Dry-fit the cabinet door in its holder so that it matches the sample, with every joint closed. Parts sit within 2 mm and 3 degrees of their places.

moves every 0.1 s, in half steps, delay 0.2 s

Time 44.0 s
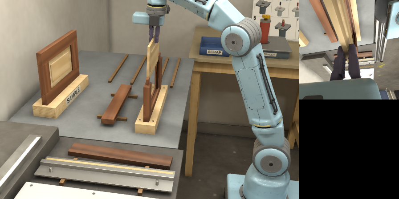C526 R508604567499600503598501481007e571584523

R498512501
R500498500500500500500
R499492498502500499500
hold
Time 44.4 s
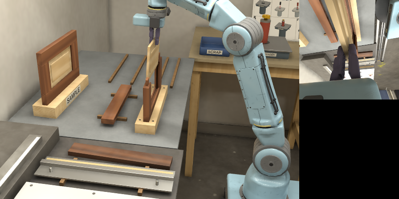C526 R508605568499600502598502480007e571583523

hold
hold
hold
R500486500500498500500
R500474500
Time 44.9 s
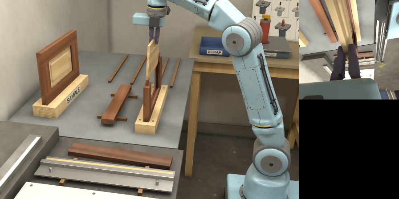C526 R508605567499600503598501481007e571583523

R500468500
R500470500
R500482500
hold
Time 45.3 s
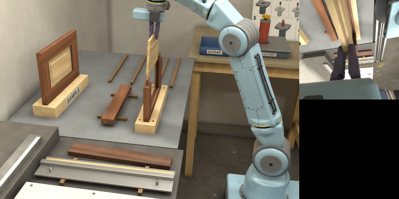C526 R508599567499600503598501481007e568585525

hold
R502500499504500498500
R501502497507498496500
R501502497
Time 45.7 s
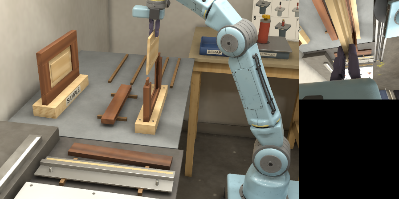C526 R508598567500600503598501481007e568585525

hold
hold
hold
R500500500
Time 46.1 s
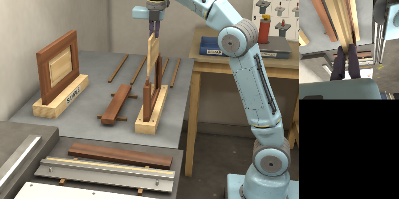C526 R508599567501600506598500482007e568584524

R500504500
R500508500
R500510500501500502500
R500510500
R500510500
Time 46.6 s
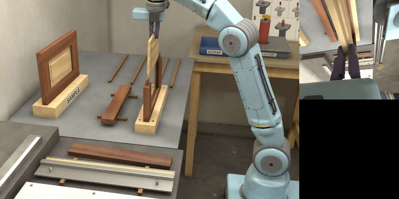C526 R508600567501600506598500482007e569584523

R500510500
R500510500
R502510499
R502510499
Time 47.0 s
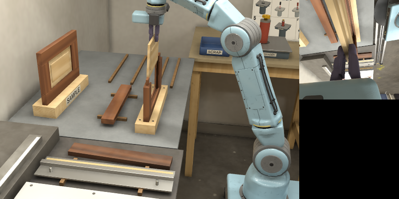C526 R508603567500600506598501482007e571583522

R500508500
R500510500
R499510498
hold
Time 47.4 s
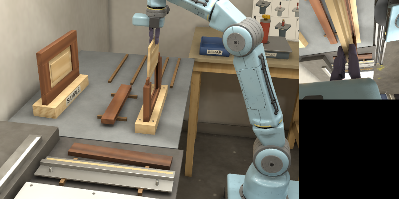C526 R508605567500600506598501482007e571583522

R500500500
hold
hold
R500516500
R500536500
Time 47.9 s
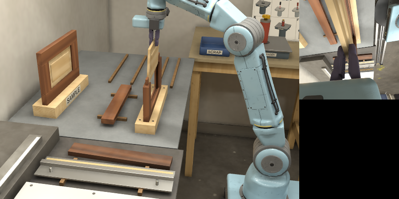C526 R508606567500600506598501482007e572583521

R500556500
R501570502
R500578500
R500574500
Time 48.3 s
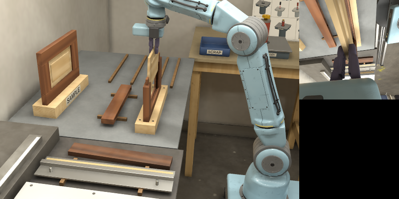C526 R508618567501600506598500482007e575582520

R500558500
R500546500
R500530500
R500518500
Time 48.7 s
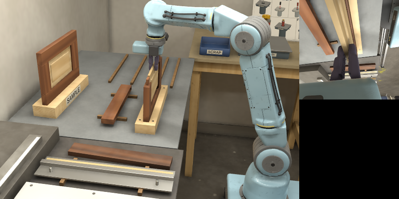C526 R509630567501600506598500482007e576581519

R500508500
R500504500
hold
hold
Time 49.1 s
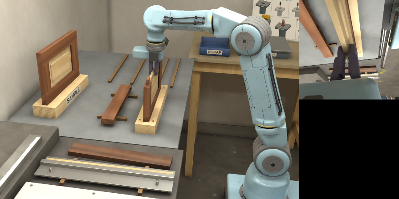C526 R509634567501600507598501482007e576581519

R500500500500500500500
hold
hold
hold
R500500500500500500513
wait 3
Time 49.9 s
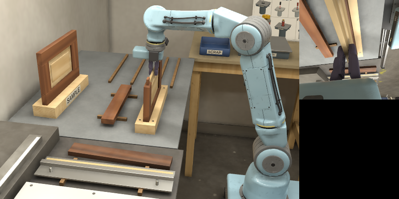C526 R509634567501600507598501482011e576581519

hold
hold
hold
R502476499498500501500
R504452498
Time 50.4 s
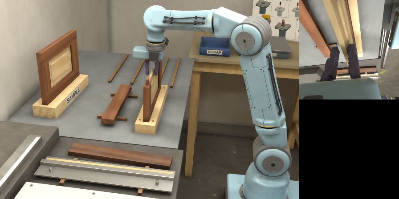C526 R509634567501600507598501482020e576581519

R496450500
R480464501503500501536
R458488506501498502500
R442510510498496501500
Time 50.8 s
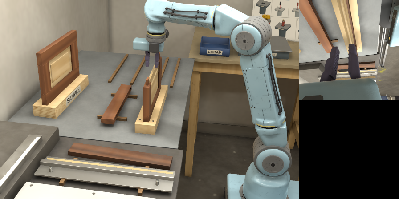C526 R507625567500600507598501482021e575581519

R432544518494498501500
R433568519491502500500
R440584520
R450590517496502500500
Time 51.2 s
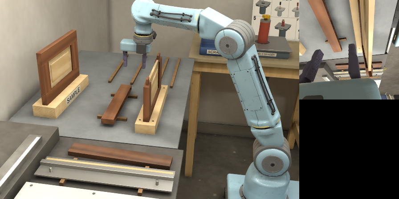C526 R494632570499600503599501483056e562587523

R465586514496502500500
R473580512497502499500
R481560508
R488542504500502500500
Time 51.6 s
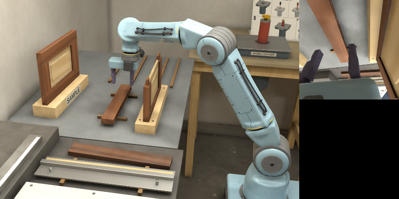C526 R486649573500600500598500482056e553592526

R495522503
hold
hold
hold
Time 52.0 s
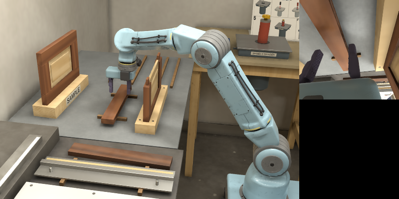C526 R484657574500600500598500481056e549595527

R493512499
R484524499500498500500
R475532500e481514512
R477530499e481516512
R487524500
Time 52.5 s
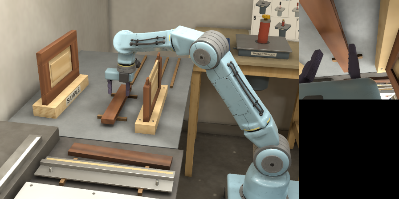C526 R482659574500600500598500481056e548596527

R495516498
R500510500
R500512500
hold
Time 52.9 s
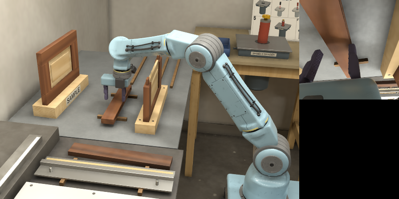C526 R479664574500600500598500482056e545598529

hold
R500504500
R502500499
R508498498
R512500498
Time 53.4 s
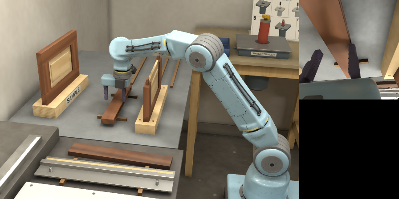C526 R479665574500600500598500482056e545598529

R506504499
R500508500
R498506501
hold
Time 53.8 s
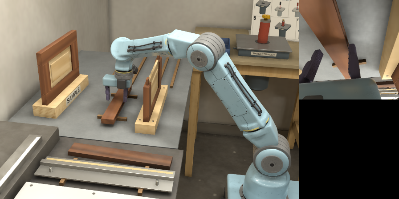C526 R480665573500600500598500482056e546598528

R500500500500500500460
R500500500500500500460
R500500500500498500460
R500500500500500500460
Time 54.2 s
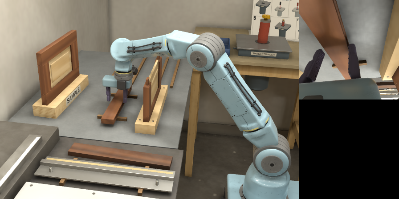C526 R480666574500600500598500482045e546598528

R500500500500500500490
R500500500500500500490
R500500500500500500490
hold
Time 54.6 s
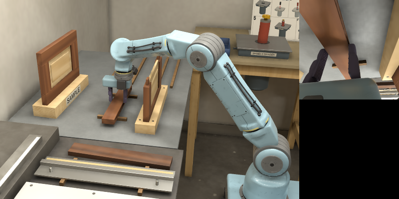C526 R480666574500600500598500482044e546598528

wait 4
R500472500501500502500
R501442502500498504500
R505418504504494516500
R506414511507490526500
R509418509508488532500
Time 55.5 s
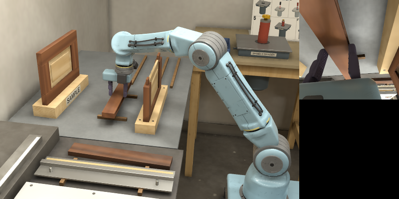C526 R480655574495600501599505484044e550595528

R509434509505488536500
R513446507506488537500
R515452508506490537500
R515456503504492538500
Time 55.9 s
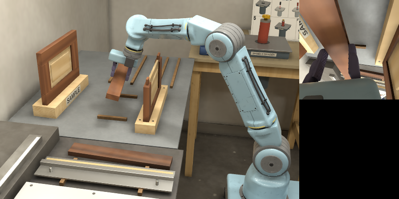C526 R482642576473596503596527493044e559589526

R517458502503492539500
R519462501502494538500
R519466501502496538500
R520468499503496539500
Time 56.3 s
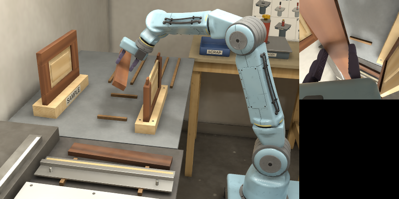C526 R485633576447584503585553500044e574583524

R523468497502496538500
R522472495499498537500
R524474494499498537500
R524476494501500536500
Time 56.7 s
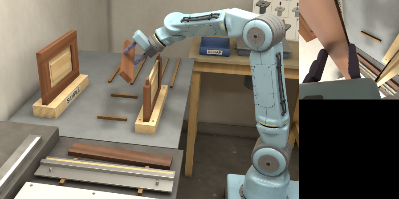C526 R490626576425566502566575502044e586579521

R526478493501502536500
R526482493502502533500
R525484491502502533500
R525486491501504531500
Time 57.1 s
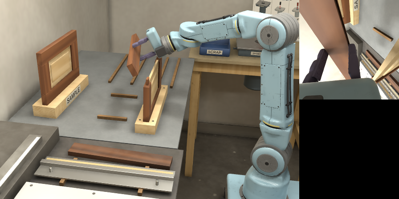C526 R495621575410544503544590502044e595578517

R528488490499506532500
R532490488501508531500
R532494488501510531500
R535502486501512529500
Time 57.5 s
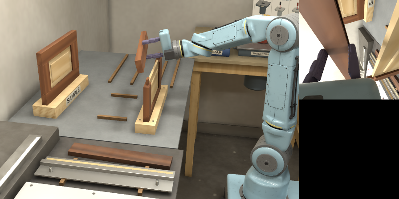C526 R501619572402521506521598501044e601577514

R535512486501512524500
R527524488499510516500
R517532493499508507500
R507522496
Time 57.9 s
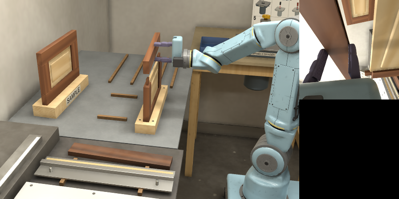C526 R509620569401501515502600501044e607577511

hold
hold
R495506498498500501500
R492512497496498502500
R494510497
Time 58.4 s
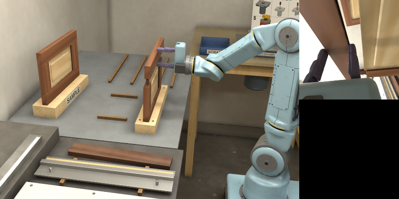C526 R510624568402500518500600501044e607577511

hold
hold
hold
R500502500
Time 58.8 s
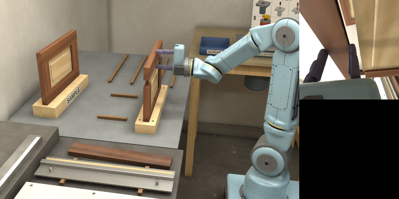C526 R509625568401500517499600499044e605577512

R500506500
R500510500
R501512502
R500512500
R500510500
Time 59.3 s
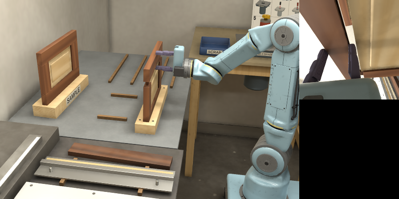C526 R509627568401500517499600499044e603577513

R500510500
R500512500
R500512500
R500512500
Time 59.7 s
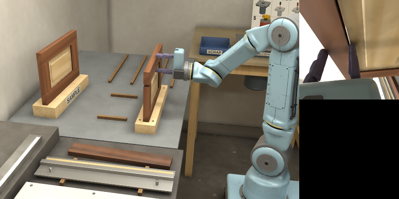C526 R509630568401500517499600499044e602577514

R500510500
R500506500
R500508500500500500500
hold
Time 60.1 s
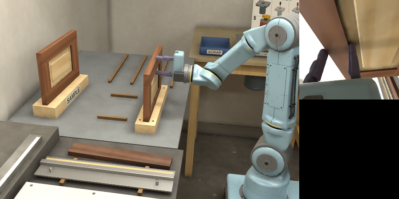C526 R509631568401499517499600499044e600577515

R498500501
hold
R500500500
hold
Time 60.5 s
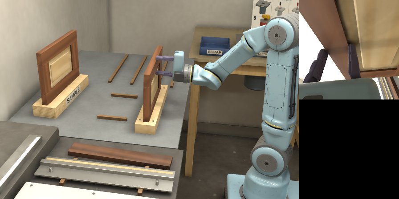C526 R509631568401499517499600499044e600577515

hold
hold
R500500500500500500510
hold
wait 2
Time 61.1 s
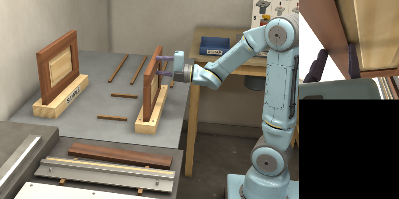C526 R509631568401499517499600499045e600577515

hold
hold
R515502499
R530502502
R541494522
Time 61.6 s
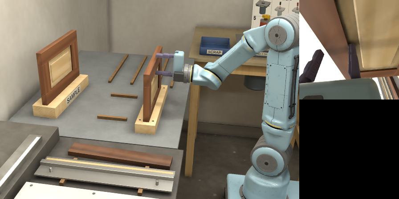C526 R509631568401499517499600499054e600577515

R542486546
R548478565499500494500
R548476574498500488500
R549476571497500481500
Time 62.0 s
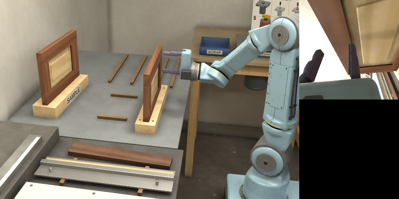C526 R517630573401499517499600499054e603577514

R544480563497500477500
R540482547498502474500
R537488537496502475500
R531490524497502481500
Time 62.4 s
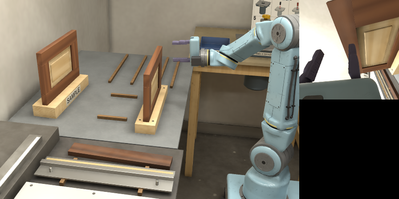C526 R528625589402514516514599497054e605577515

R523492517498500488500
R512496510499500494500
hold
hold
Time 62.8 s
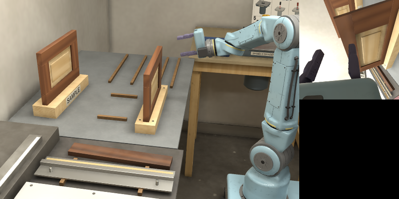C526 R534623594405526517526596495054e606577514

R499498498
hold
hold
hold
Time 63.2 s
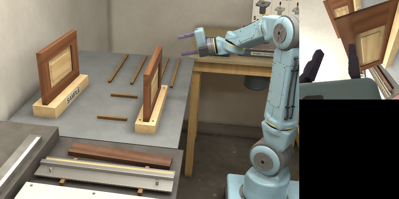C526 R534623594405527517527596494054e606577514

hold
hold
hold
hold
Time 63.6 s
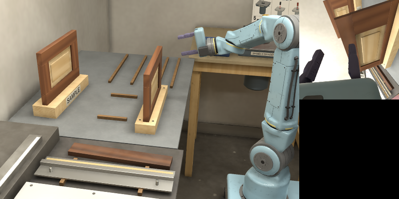C526 R534623594405527517527596494054e606577514

done
